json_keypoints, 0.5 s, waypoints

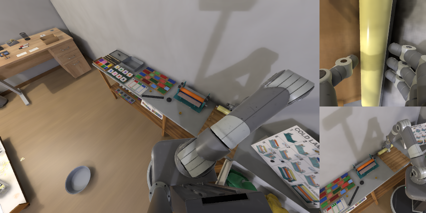R 420 -547 39, 22 -21 -95, 68 -66 31, 56, tips 0 -41 176, 30 38 178, 0 38 178, -30 39 178. Base. Camera 9 151 898, 54 -4 -84, -8 -100 0
{"arm": {"points": [393.3, -521.5, 153.1, 394.3, -522.0, 27.3, 446.2, -572.3, 50.8], "thumb": [0.0, -40.9, 176.3], "index": [30.3, 38.3, 178.3], "middle": [0.0, 38.4, 178.0], "ring": [-30.3, 38.9, 177.9]}, "base": [0.0, 0.0, 0.000]}

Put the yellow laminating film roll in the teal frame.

{"arm": {"points": [393.4, -521.4, 153.2, 399.4, -526.7, 29.5, 441.5, -567.4, 48.7], "thumb": [0.0, -31.4, 176.4], "index": [30.3, 29.9, 178.3], "middle": [0.0, 33.9, 178.1], "ring": [-30.3, 34.1, 178.0]}}
